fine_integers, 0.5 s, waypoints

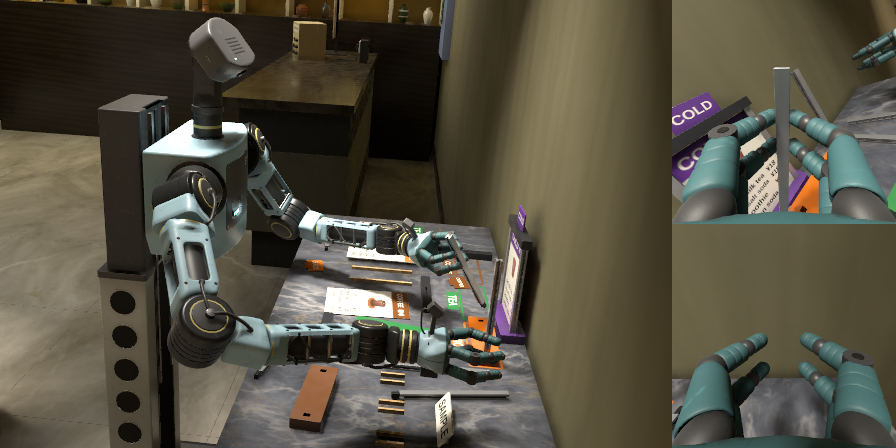R 649 -324 161, 100 -2 -3, -2 -100 1, 33, tips 18 -25 130, 19 25 131, -19 25 131, -19 -25 131. L 610 75 188, 71 -69 14, -53 -65 -54, 6, tips 18 10 130, 19 -12 130, -19 -12 131, -19 10 130. Base. Camera 445 -1426 782, -7 94 -34, 99 10 5
64937,-32421,16149,22383,-99,21760,3310,1840,-2454,13049,1857,2476,13059,-1857,2467,13098,-1857,-2454,13103,60984,7450,18762,15399,-12358,22530,599,1832,970,12957,1857,-1248,13030,-1857,-1181,13069,-1857,1031,13017,0,0,0

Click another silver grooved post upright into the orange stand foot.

64919,-32502,16142,22374,-83,21765,3341,1840,-2474,13053,1857,2547,13054,-1857,2457,13103,-1857,-2425,13050,66795,7606,20162,20167,-3345,22209,0,1821,-1959,11128,1857,3356,8909,-1857,3508,8624,-1857,-3444,8881,-31,-32,0
